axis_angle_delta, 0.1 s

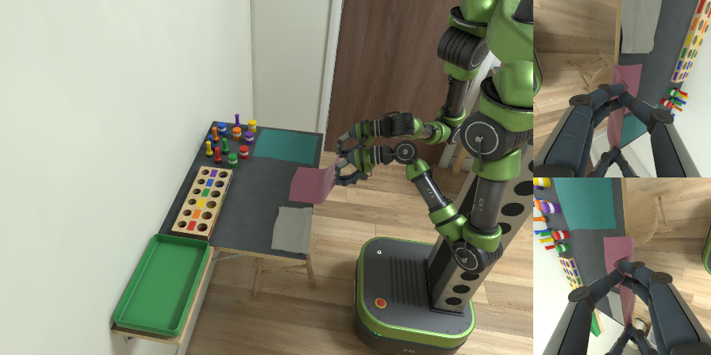R 410 -75 125, 57 -1 -82, -82 1 -57, 0, tips 0 -5 145, 12 4 147, -12 3 147. L 412 66 125, 57 -1 -82, 82 -1 57, 0, tips 0 2 145, 12 -5 146, -12 -4 146. Base. Camera 476 1056 1045, 13 -71 -69, -98 -18 0

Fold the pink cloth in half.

right position: 2.2 -0.2 -0.9; rotation: 0.01 1.00 0.00 9.9; thumb: 0.0 2.9 -2.0; index: 0.0 -2.6 -1.5; middle: 0.0 -2.3 -1.4
left position: 2.2 0.1 -0.9; rotation: 0.01 1.00 0.00 9.9; thumb: 0.0 -2.9 -2.0; index: 0.0 2.4 -1.4; middle: 0.0 2.3 -1.3
base: 0.0 0.0 0.0
